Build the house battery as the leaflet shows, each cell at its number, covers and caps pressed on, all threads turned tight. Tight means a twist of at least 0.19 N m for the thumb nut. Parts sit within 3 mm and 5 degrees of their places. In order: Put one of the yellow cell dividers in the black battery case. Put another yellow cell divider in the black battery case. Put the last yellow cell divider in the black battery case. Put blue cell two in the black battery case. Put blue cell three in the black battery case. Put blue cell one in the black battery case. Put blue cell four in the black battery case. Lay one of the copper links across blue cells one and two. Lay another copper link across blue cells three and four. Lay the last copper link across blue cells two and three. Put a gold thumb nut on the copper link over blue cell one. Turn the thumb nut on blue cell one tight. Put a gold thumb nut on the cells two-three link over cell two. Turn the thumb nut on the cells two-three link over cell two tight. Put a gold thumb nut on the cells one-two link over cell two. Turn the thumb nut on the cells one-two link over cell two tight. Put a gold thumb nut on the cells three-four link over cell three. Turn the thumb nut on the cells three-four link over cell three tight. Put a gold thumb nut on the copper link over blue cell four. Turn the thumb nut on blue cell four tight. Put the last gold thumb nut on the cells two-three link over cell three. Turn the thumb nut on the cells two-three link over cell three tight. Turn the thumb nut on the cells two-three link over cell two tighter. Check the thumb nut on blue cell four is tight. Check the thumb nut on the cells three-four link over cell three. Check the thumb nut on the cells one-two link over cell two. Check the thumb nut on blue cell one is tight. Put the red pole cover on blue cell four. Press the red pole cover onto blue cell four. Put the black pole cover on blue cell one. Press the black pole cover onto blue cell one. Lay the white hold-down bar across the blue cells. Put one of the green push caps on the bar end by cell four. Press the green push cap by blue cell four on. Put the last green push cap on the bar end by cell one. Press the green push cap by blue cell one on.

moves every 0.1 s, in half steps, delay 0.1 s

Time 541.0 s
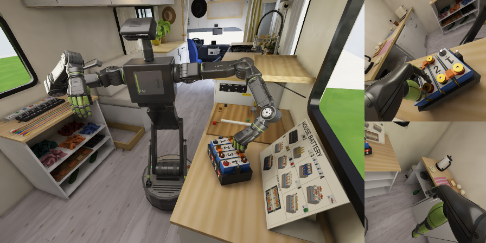C534 R388581417500600500531500405096t515488623i521606624m504606625r487607622l472604602e322572468 L564643403501600501599499515002t501465624i528441626m506455569r490459562l478460556e577563468

Lt501505500i499495500
Lt507507500i493493500
Lt512507500i487493500
L499498503t513505500i488495500
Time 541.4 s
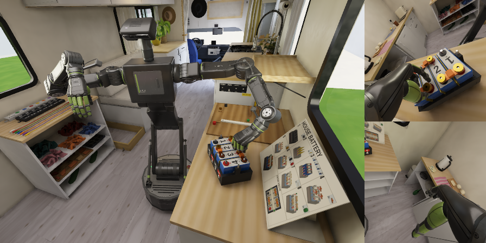C534 R388581417500600500531500405096t515488623i521606624m504606625r487607622l472604602e322572468 L564643403501600501599499515012t507472624i523434626m506455569r490459562l478460556e577563468

Lt508499499i492502499
Lt504490498i498510498
Lt502485497i501516497
Lt498486497i502515497
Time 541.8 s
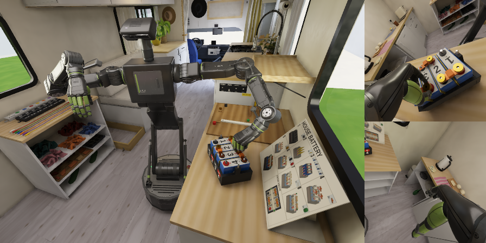C534 R388581418500600500531500405096t515488623i521606624m504606625r487607622l472604602e322572468 L564643403501600501599499515010t515470624i516435625m506455568r490459562l478460556e577563468

Li502514496
Lt498486496i503514495
Lt498486496i504514495
Lt498485496i504515495
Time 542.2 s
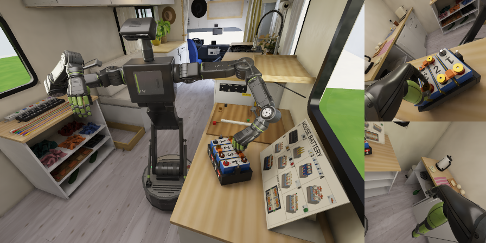C534 R388581418500600500531500405096t515488623i521606624m504606625r487607622l472604602e322572468 L564643403501600501599499515008t511469624i518437625m506455569r490459562l478460556e577563468

Lt499484497i504515496
Lt500483497
Li501515496
Lt503484497i500515495
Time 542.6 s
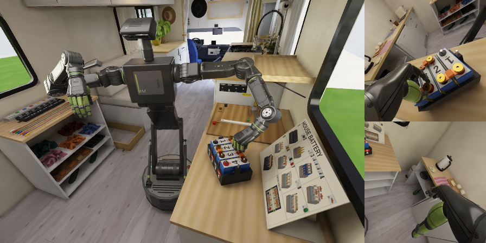C534 R388581418500600500531500405096t515488623i521606624m504606625r487607622l472604602e322572468 L564643403501600501599499515003t505466624i525440626m506455569r490459562l478460556e577563468

Lt497498500i503503500
Lt496500500i504499500
Lt495502500i503497500
Lt499503500i501496500
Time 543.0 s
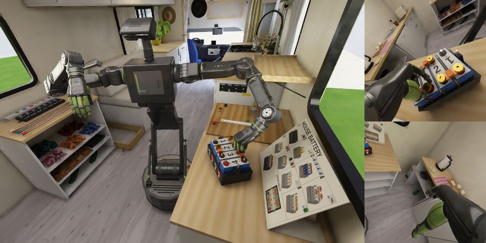C534 R388581417500600500531500405096t515488623i521606624m504606625r487607622l472604602e322572468 L564643403501600501599499515003t501466624i529441626m506455569r490459562l478460556e577563468

Lt504506500i495494500
Lt511507500i489493500
Lt513506500i487494500
Lt510502499i491499499
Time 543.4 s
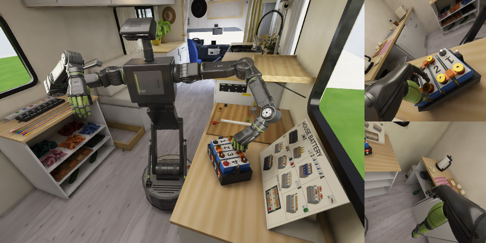C534 R388581417500600500531500405096t515488623i521606624m504606625r487607622l472604602e322572468 L564643403501600501599499515012t507472624i522434626m506455569r490459562l478460556e577563468

Lt506494498i496507498
Lt503487497i500514497
Lt501485497i501515497
Lt498487497i502514497
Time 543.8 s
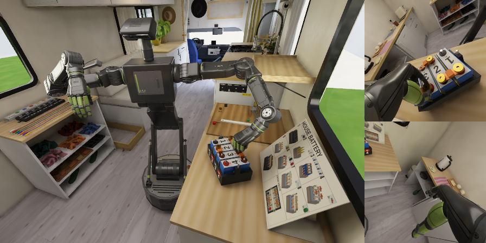C534 R388581418500600500531500405096t515488623i521606624m504606625r487607622l472604602e322572468 L564643403501600501599499515009t515470623i516436625m506455568r490459562l478460556e577563468

Lt498487497i503514496
Lt498486497i504514496
Lt498485497i504514496
Lt498484497i503515496
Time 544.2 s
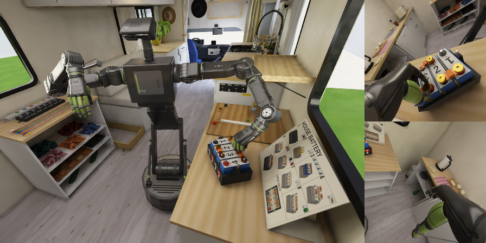C534 R388581418500600500531500405096t515488623i521606624m504606625r487607622l472604602e322572468 L564643403501600501599499515008t511469624i519437626m506455568r490459562l478460556e577563468

Lt499484497i503515496
Lt500483497i502516496
hold
Lt503484497i498515495
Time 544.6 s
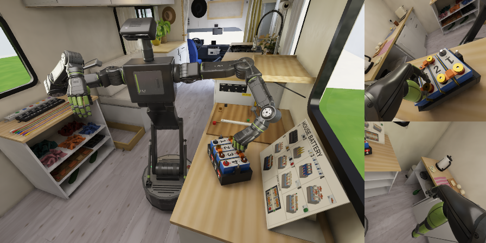C534 R388581418500600500531500405096t515488623i521606624m504606625r487607622l472604602e322572468 L564643403501600501599499515003t504466624i525440626m506455569r490459562l478460556e577563468

Lt497499500i503500500
Lt495501500i504498500
Lt497503500i503497500
Lt502505500i498494500
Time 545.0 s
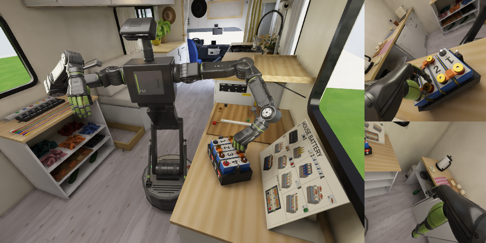C534 R388581418500600500531500405096t515488623i521606624m504606625r487607622l472604602e322572468 L564643403501600501599499515003t500466625i529441626m506455569r490459562l478460556e577563468

Lt509507499i492493499
Lt513507500i487493500
Lt512504499i489497499
Lt507497499i494504499
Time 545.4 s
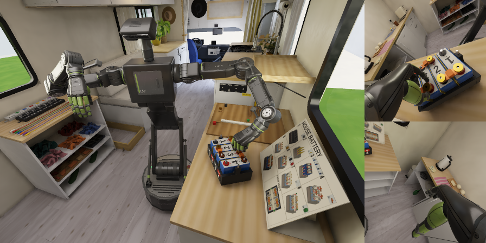C534 R388581417500600500531500405096t515488623i521606624m504606625r487607622l472604602e322572468 L564643403501600501599499515014t510473624i520433626m506455569r490459562l478460556e577563468

Lt504489498i499511498
Lt502485497i501515497
Lt499486497i502514497
Li502514496
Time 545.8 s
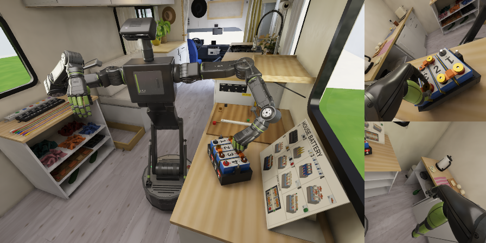C534 R388581418500600500531500405096t515488623i521606624m504606625r487607622l472604602e322572468 L564643403501600501599499515009t514470624i516436625m506455568r490459562l478460556e577563468

Lt498486497i503514496
Lt497485497i503514496
Li504515495
Lt498484496i503515495
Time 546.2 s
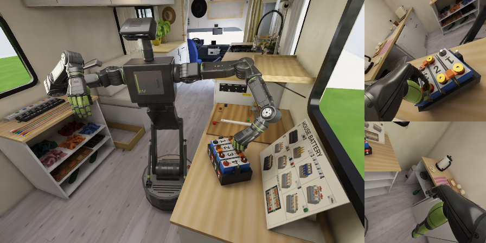C534 R388581418500600500531500405096t515488623i521606624m504606625r487607622l472604602e322572468 L564643403501600501599499515008t510469625i520437626m506455569r490459562l478460556e577563468

Lt499483496i502516495
Lt501483497i501516496
hold
Lt497497500i503502500
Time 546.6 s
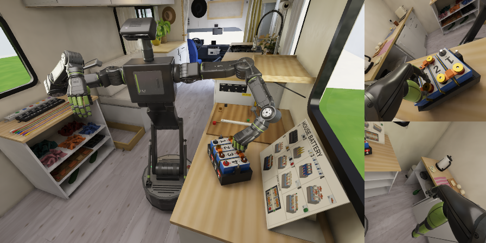C534 R388581418500600500531500405096t515488623i521606624m504606625r487607622l472604602e322572468 L564643403501600501599499515003t503466624i526441626m506455569r490459562l478460556e577563468

Lt496500500i504499500
Lt496501500i504497500
Lt500503500i500496500
Lt506506500i494493500
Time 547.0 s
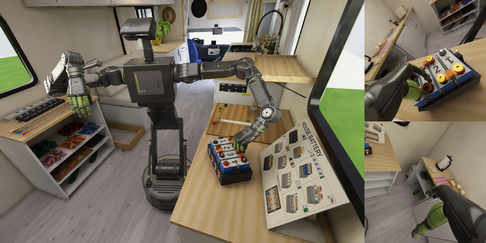C534 R388581417500600500531500405096t515488623i521606624m504606625r487607622l472604602e322572468 L564643403501600501599499515004t500467625i530440626m506455569r490459562l478460556e577563468

Lt511507500i488493500
Lt513506500i487495500
Lt509500499i491501499
Lt505492498i497508498
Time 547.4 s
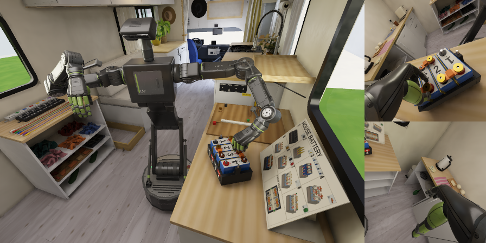C534 R388581418500600500531500405096t515488623i521606624m504606625r487607622l472604602e322572468 L564643403501600501599499515015t513474624i516433626m506455568r490459562l478460556e577563468

Lt503485497i501514497
Lt499485496i502516496
hold
Lt498486496i503515496
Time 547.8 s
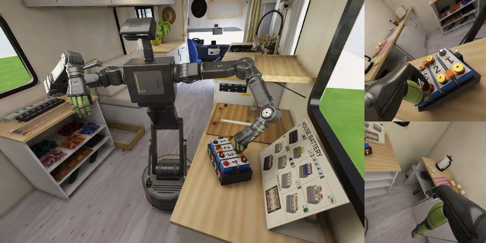C534 R388581418500600500531500405096t515488623i521606624m504606625r487607622l472604602e322572468 L564643403501600501599499515009t513470624i515436625m506455568r490459562l478460556e577563468

Li504515496
Lt498485497i504515496
Lt498484497i504515496
Lt499483497i503516496
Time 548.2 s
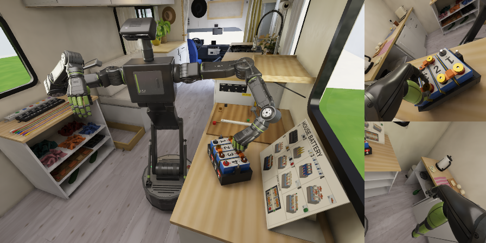C534 R388581418500600500531500405096t515488623i521606624m504606625r487607622l472604602e322572468 L564643403501600501599499515008t509469624i521437626m506455568r490459562l478460556e577563468

Lt500482496i502516495
Lt502483497i500516495
Lt496496500i502503500
Lt496499500i503500500
